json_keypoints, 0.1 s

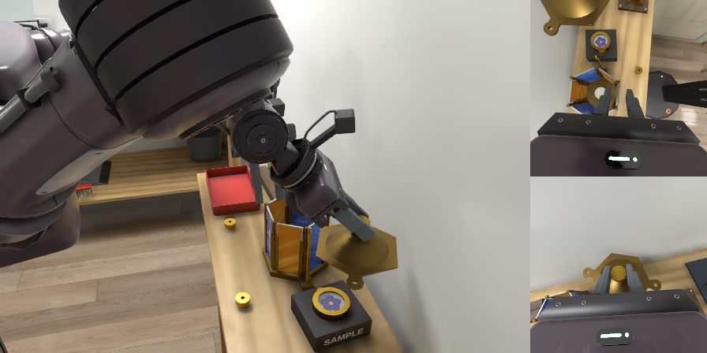R 493 -271 1070, 64 -28 -71, -41 -91 0, 27. L 443 -82 1020, -11 -46 -88, -97 23 0, 26. Base. Camera 148 -655 1449, 38 76 -52, 89 -45 -1
{"right": {"points": [416.2, -236.7, 1155.5, 502.4, -249.4, 1069.8, 483.3, -292.0, 1069.6]}, "left": {"points": [456.9, -27.0, 1125.6, 420.6, -77.0, 1020.1, 465.7, -87.9, 1020.0]}, "base": [0.0, 0.0, 0.000]}

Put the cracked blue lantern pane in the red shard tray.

{"right": {"points": [415.8, -236.8, 1155.9, 496.6, -261.7, 1070.3, 488.5, -279.9, 1070.2]}, "left": {"points": [457.0, -27.2, 1121.3, 420.7, -77.2, 1015.8, 465.8, -88.0, 1015.6]}, "base": [-0.1, 0.1, 0.000]}
